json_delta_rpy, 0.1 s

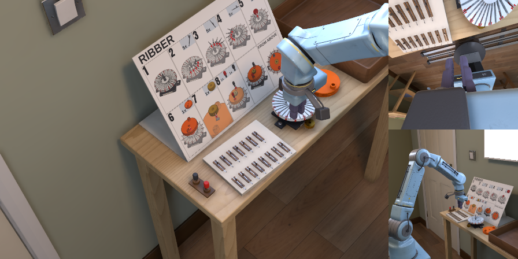R 523 86 894, 1 0 -100, -5 -100 0, 12. Camera 4 796 1887, 51 -40 -77, -69 -72 -8

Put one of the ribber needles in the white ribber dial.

{"arm": {"position": {"x": 3.7, "y": 6.6, "z": -22.4}}}
